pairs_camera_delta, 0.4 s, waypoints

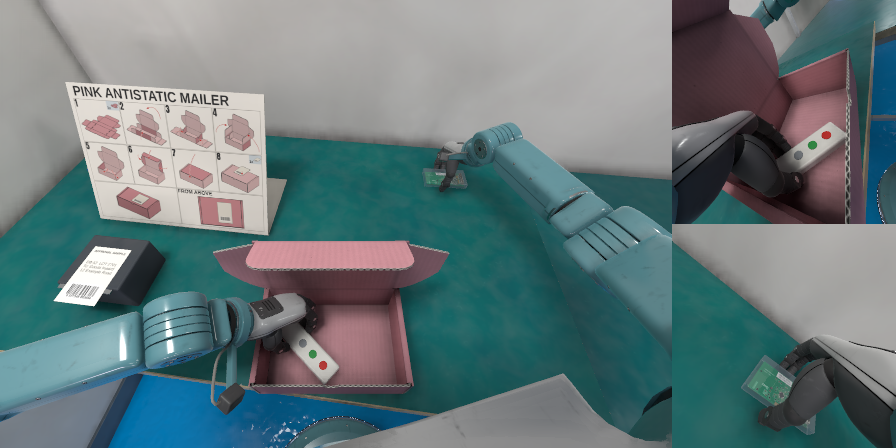R 285 -130 780, -12 58 80, 9 -80 59, 63, tips 15 6 124, 21 85 126, 4 84 125. L -70 196 505, 13 66 74, -72 57 -39, 33, tips 16 -22 124, 21 -70 125, 4 -70 126. Base. Head -14 52. Camera 547, 0 -62 -78

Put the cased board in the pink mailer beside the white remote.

R: position x=+0 y=+0 z=+1 rotation rx=+0.3 ry=-0.1 rz=-0.9 grip=-22 thumb thumb_x=+0 thumb_y=+6 thumb_z=+0 index index_x=+0 index_y=-8 index_z=+0 middle middle_x=+0 middle_y=-8 middle_z=+0 | L: position x=+0 y=+4 z=+5 grip=-1 thumb thumb_x=+0 thumb_y=+1 thumb_z=+0 index index_x=+0 index_y=-1 index_z=+0 middle middle_x=+0 middle_y=-1 middle_z=+0 | base forward=+0 left=+0 turn_left=+0.0
